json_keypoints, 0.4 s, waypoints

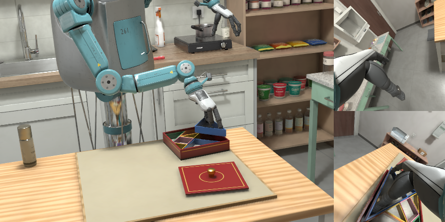R 505 -107 81, 15 15 -98, 74 -67 1, 71, tips 20 -18 121, 21 101 125, 6 36 72. L 335 447 323, 0 0 -100, -100 0 0, 96, tips 15 12 123, 21 -106 124, 4 -106 125. Base. Camera 1122 -1495 641, -48 82 -31, 87 48 -6
{"right": {"points": [487.7, -124.3, 198.0, 471.6, -76.0, 80.2, 539.0, -137.2, 81.1], "thumb": [19.7, -17.8, 120.8], "index": [21.0, 100.9, 124.7], "middle": [5.9, 35.8, 72.2]}, "left": {"points": [335.4, 446.8, 443.2, 277.3, 446.7, 323.2, 393.3, 446.7, 323.1], "thumb": [15.1, 12.0, 123.1], "index": [21.2, -105.6, 124.2], "middle": [4.1, -106.2, 125.3]}, "base": [0.0, 0.0, 0.000]}

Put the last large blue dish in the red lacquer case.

{"right": {"points": [484.6, -126.8, 195.1, 463.3, -67.7, 77.9, 547.4, -145.4, 79.3], "thumb": [19.1, -34.8, 110.8], "index": [21.7, 118.8, 117.7], "middle": [5.9, 35.8, 72.7]}, "left": {"points": [336.0, 447.3, 442.9, 277.8, 447.3, 322.9, 393.8, 447.2, 322.8]}, "base": [-0.1, -0.1, 0.000]}
